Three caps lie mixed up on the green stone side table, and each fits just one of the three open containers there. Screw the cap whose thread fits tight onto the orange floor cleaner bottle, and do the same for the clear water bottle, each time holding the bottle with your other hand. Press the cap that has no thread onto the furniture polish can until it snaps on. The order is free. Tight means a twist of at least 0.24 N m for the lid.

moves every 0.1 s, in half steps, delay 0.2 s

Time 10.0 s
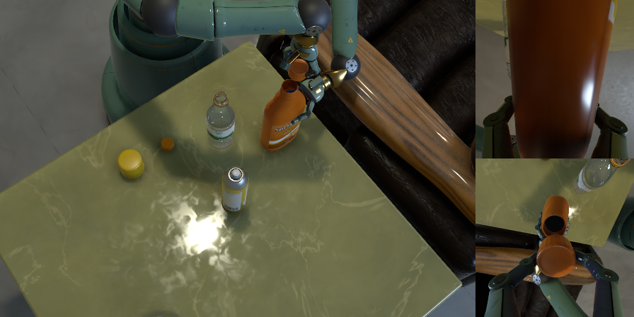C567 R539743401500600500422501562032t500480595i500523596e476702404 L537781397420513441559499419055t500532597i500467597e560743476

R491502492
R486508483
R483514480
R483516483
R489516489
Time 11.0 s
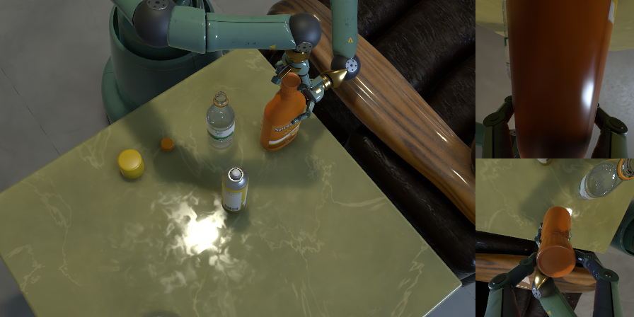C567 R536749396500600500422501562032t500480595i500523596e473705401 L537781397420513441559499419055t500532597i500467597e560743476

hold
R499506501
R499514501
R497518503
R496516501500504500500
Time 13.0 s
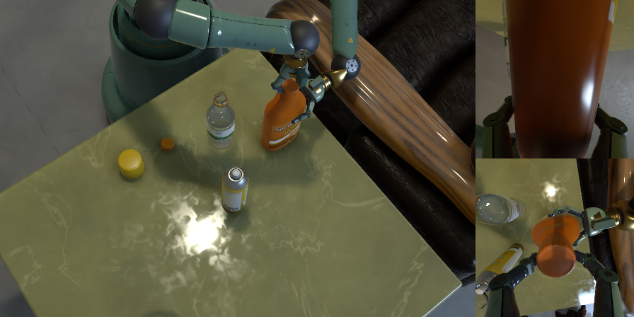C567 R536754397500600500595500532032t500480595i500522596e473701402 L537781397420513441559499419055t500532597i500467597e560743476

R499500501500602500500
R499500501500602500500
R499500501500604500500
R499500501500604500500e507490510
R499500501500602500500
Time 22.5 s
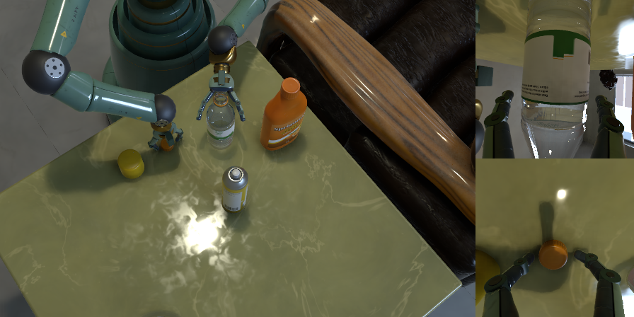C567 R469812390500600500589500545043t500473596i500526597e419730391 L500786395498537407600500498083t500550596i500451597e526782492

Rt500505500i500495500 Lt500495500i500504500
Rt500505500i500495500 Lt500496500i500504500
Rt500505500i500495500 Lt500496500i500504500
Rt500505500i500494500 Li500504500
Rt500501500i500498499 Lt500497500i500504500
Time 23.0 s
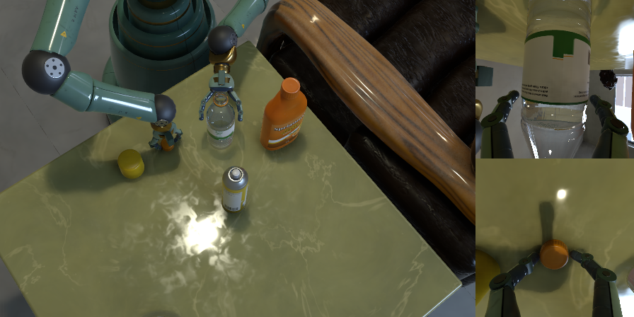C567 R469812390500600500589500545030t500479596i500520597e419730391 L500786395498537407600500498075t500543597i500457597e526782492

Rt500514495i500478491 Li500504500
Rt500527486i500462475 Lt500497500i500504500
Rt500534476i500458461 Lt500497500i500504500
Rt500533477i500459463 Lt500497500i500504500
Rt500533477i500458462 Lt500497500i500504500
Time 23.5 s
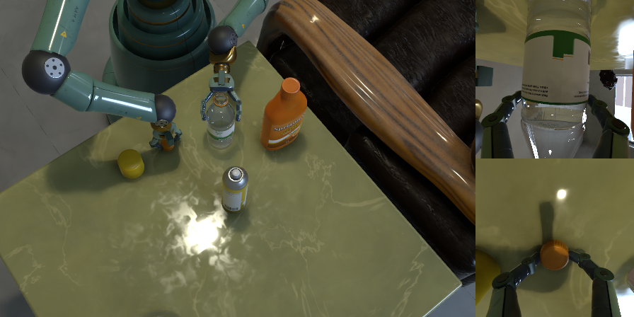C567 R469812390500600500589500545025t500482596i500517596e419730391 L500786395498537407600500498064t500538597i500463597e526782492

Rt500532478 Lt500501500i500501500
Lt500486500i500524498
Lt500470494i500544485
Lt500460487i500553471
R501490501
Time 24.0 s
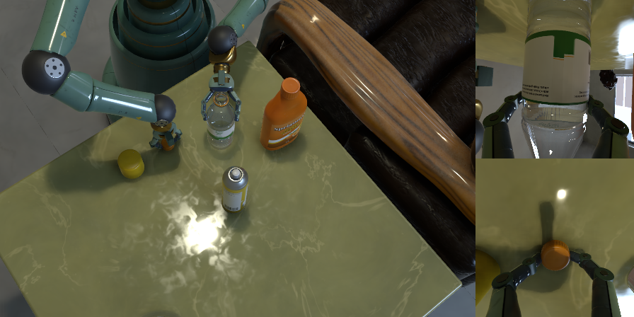C567 R469812390500600500589500545024t500483595i500518596e419730391 L500786395498537407600500498058t500535597i500467597e526782492

R501478501 L500500503t500459484i500552468
R503458503500490500500 L500502503
R510432504500474500500 L500504503
R520416508500450500500
R528412511500426500500e507456496
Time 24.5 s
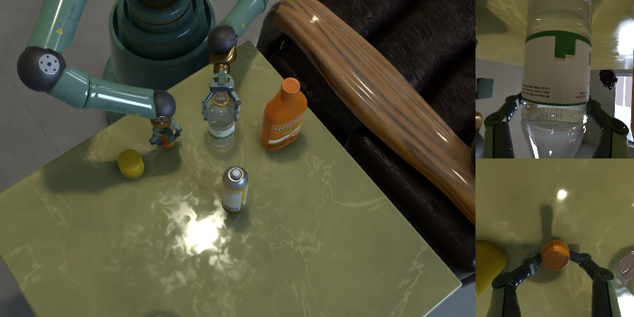C567 R469806390500600500587500550024t500483595i500518596e418728391 L500787395499537407600500498055t500534596i500468597e526782492

R534410511500410500500e517450494
R537410511500404500500
R535412512500404500500
R535412512500404500500
R534412511500404500500
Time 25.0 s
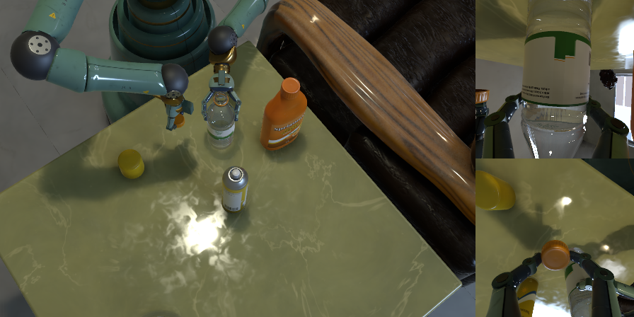C567 R477782393500600500530500595024t500483595i500518596e419716390 L500787395499537407600500498055t500534596i500468597e526783492

R534412511499402499500e525456503
R538414512499402499500
R544420515500404500500
R555440518500412500500
R569468521500426500500
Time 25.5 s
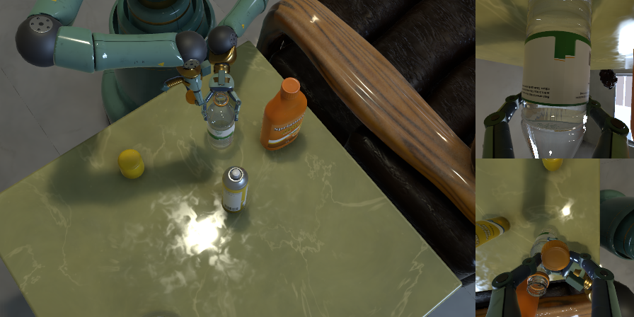C567 R487759395501600500444500583024t500483595i500518596e424705390 L500787395499537407600500498055t500534596i500468597e526782492

R568490522500446500500
R550502518500468500500e554496502
R527502510499484499500
R510500504
hold
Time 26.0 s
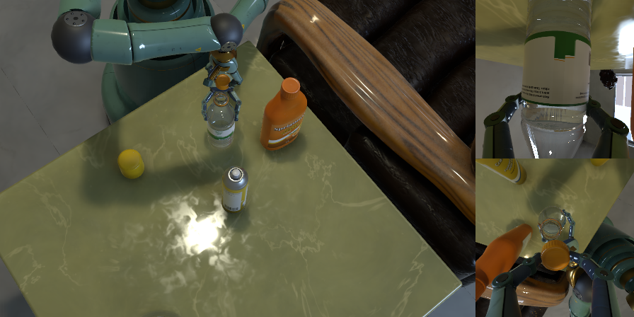C567 R502754400500600500410500544024t500483595i500518596e440702390 L501787395498537407600500498055t500534596i500467597e526782492

R499500501500500500500
hold
hold
R500498503
R499498501
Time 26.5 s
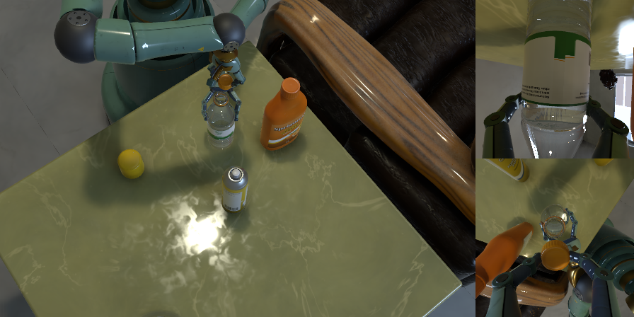C567 R503754400500600500410500543024t500483595i500518596e441702390 L500787395498537407600500498055t500534596i500467597e526782492

R496504493
R491510483
R489514480
R490516482
R493516490
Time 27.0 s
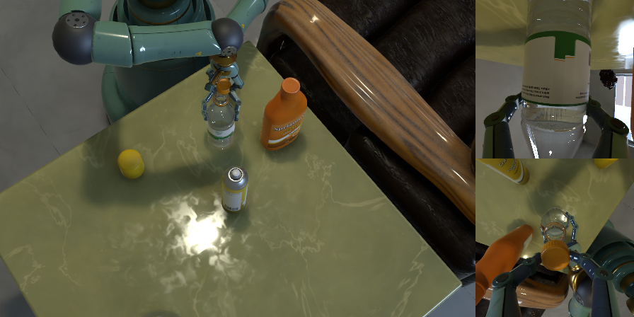C567 R502755397500600500410500543024t500483595i500518596e440703390 L500787395498537407600500498055t500534596i500467597e526782492

R497514497
R499514501
R500512503
R500506503
hold
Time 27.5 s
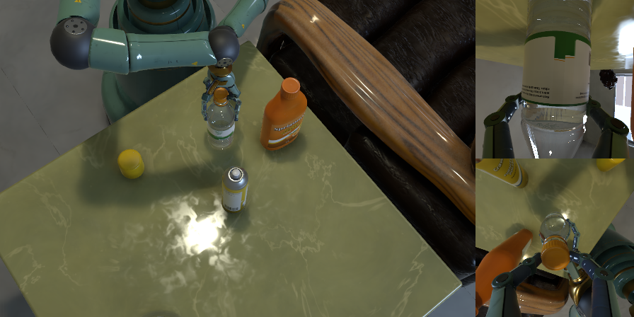C567 R501760395500600500410500543024t500483595i500518596e439705389 L500787395498537407600500498055t500534596i500467597e526782492

hold
R500502503
R500506503500504500500
R499504501500526500500
R499502501500554500500
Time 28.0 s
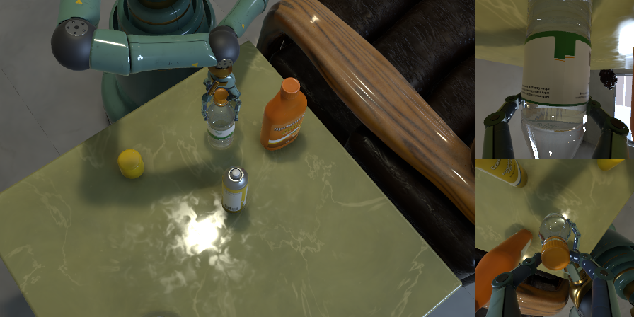C567 R501761395500600500410500543024t500483595i500518596e439706389 L500787395498537407600500498055t500534596i500467597e526782492

R500502503500582500500e506490503
R501502501500602500500
R501502501500610500500
R500502503500612500500
R500502503500612500500e506490503
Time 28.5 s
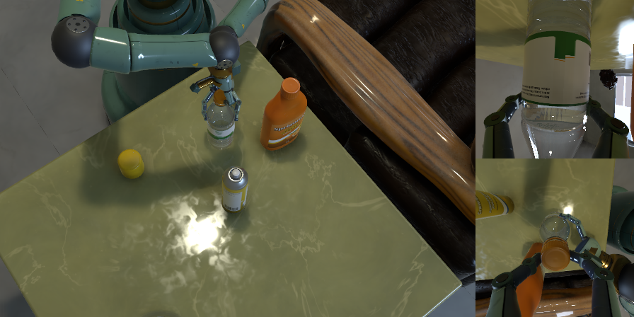C567 R501761395501600500455500589024t500483595i500518596e439705390 L501787396498537407600500498055t500534596i500468597e526783492

R500502503500612500500
R500502503499612501500
R501502501501612501500e509492503
R501502501500612500500
R500502503500612500500
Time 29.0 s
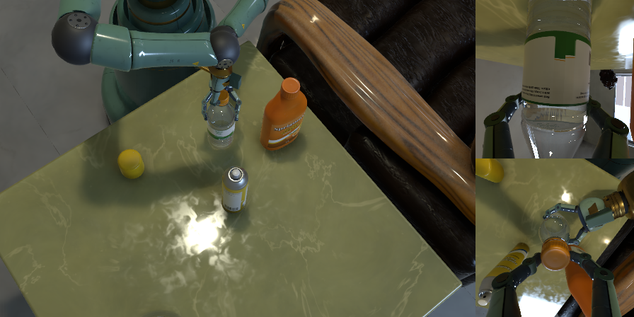C567 R501762395500600499553500585024t500483595i500518596e440703390 L501787396498537407600500498055t500534596i500468597e526782492

R499502501500612500500e507490504 L499504501
R500502500500612500500
R501500501499612501500
R500500503501612501500e507488504
R499502501500612500500
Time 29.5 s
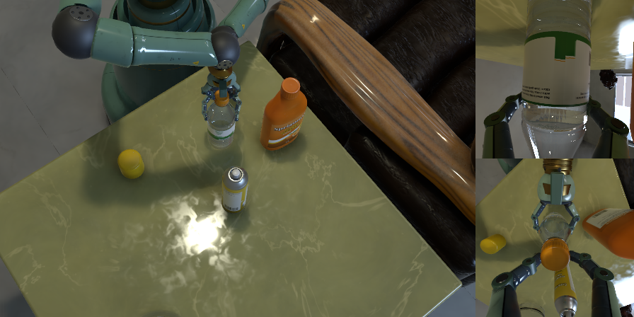C567 R501762395500600500600500499024t500483595i500518596e441700391 L501787395498537407600500498055t500534596i500468597e526783492

R499502501500612500500
R500500503500612500500e509488506
R501500501500612500500
R500500500500612500500
R499502501501612501500e504504499
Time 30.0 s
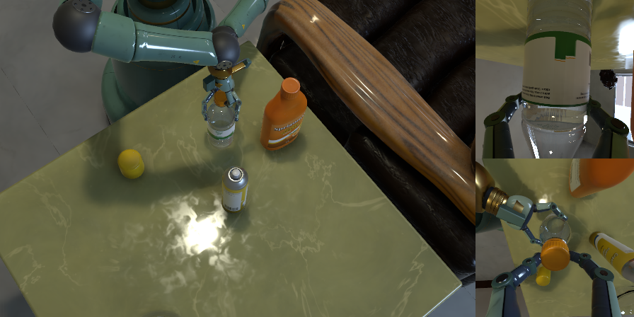C567 R501762395500600500550500414024t500483595i500518596e442696392 L501787395498537407600500498055t500534596i500468597e526782492

R499502501501610501500
R499500501500606500500
R500500503499588501500e500508497
R500500503500564500500
R499500501500536500500
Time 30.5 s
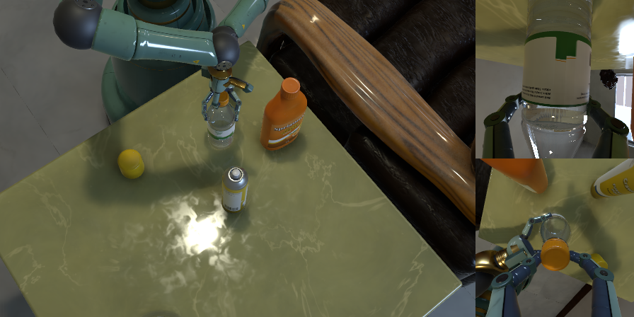C567 R501762395500600500455500411024t500483595i500518596e442695393 L501787395498537407600500498055t500534596i500468597e526782492

R500500500500514500500
R500500500
hold
Rt500526486i500463475 Lt500467491i500544481
Rt500510497i500484495 Lt500488499i500517498
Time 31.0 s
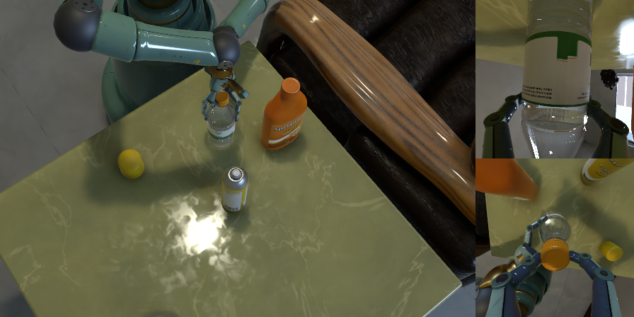C567 R501762395500600500437500422024t500483595i500518596e442696392 L501787395498537407600500497055t500534596i500468597e526782492

Rt500499500i500501500 Lt500501500i500499500
Rt500497500i500503500 Lt500503500i500497500
Rt500496500i500504500 Lt500505500i500496501
Rt500483500i500517500 Lt500514499i500484500
Rt500473499i500522500 Lt500512500
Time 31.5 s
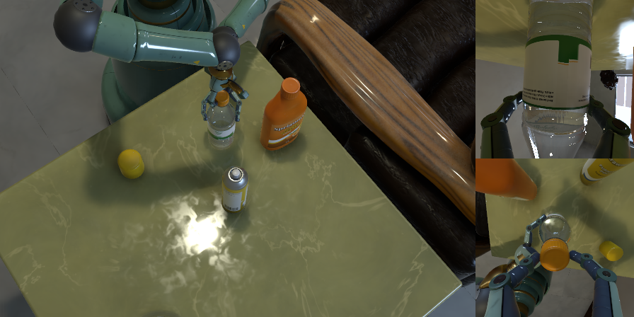C567 R501762395500600500437500422030t500479595i500520596e442696392 L501787395498537407600500498061t500537596i500465597e526782492

Rt500481500i500518500 Lt500509500i500490499
Rt500492500 Lt500502500
Rt500501501
Ri500501500
hold
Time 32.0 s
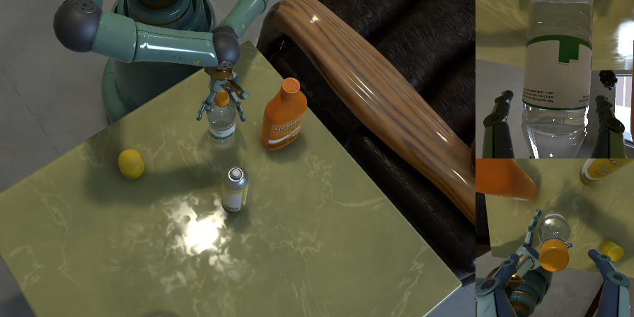C567 R501762395500600500437500423074t500456596i500541597e442696392 L501787395498537407600500498083t500550596i500450597e526783492

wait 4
R500496503
R500486503
R496472501 L500498503
R480462503 L502498513
R460464506500502500500 L500496525
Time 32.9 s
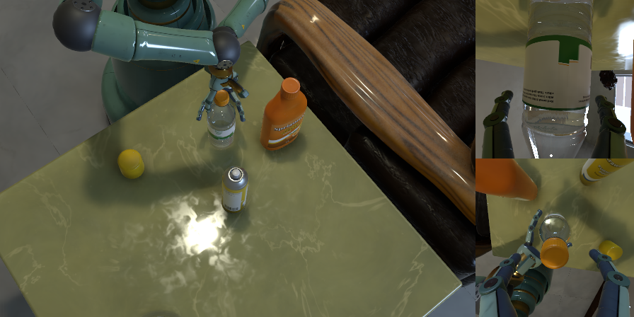C567 R501760395500600500437500423073t500458596i500542597e442696393 L501787395498537407600500498083t500550596i500450597e526783492

R429502509 L499492550
R405544511500502500500e415536492 L499488569
R395564506500504500500e401566492 L501484585
R398570498e397584499 L502480592
R402572482500504500500e403582514 L501472585
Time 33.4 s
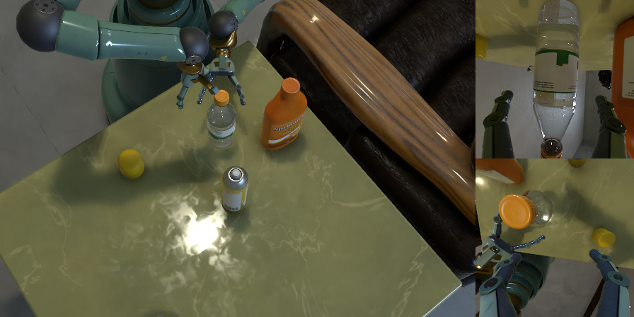C567 R484762396500600500435500424073t500458596i500542597e427697393 L501786407499537407600500498083t500550596i500450597e527783501

R408574465 L502468572
R418574450500504500500 L502474549
R426572438499504501500e452548523 L500482531e506492514
R437566435 L500492514e503494511
R449556441500502500500 L500498506e500496506
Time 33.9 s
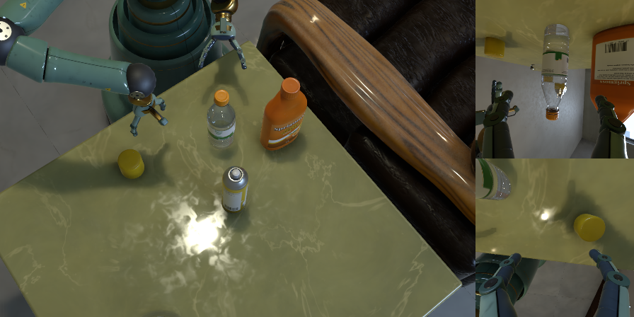C567 R459782388500600501433501426073t500458597i500542597e402715397 L501779426499537407600500498083t500550596i500450597e531781518

R464538456 Le499498501
R477522475 L500500503
R490508490
hold
R501498501499502501500
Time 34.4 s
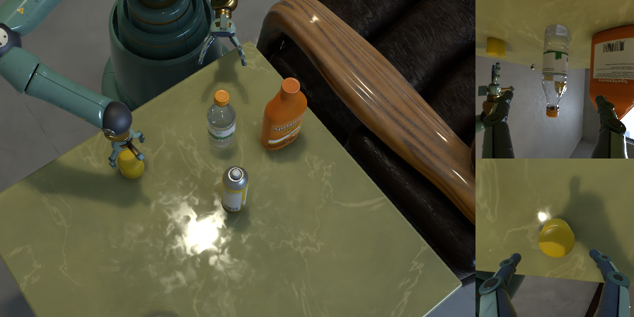C567 R449793376500600501432501427073t500458597i500542597e398720399 L501779427498537407600500498083t500550596i500450597e531780520

hold
hold
R500510503t500501500i500498500
R500524503t500507501i500489501
R500540503499500499500t500502500i500498500e511522494
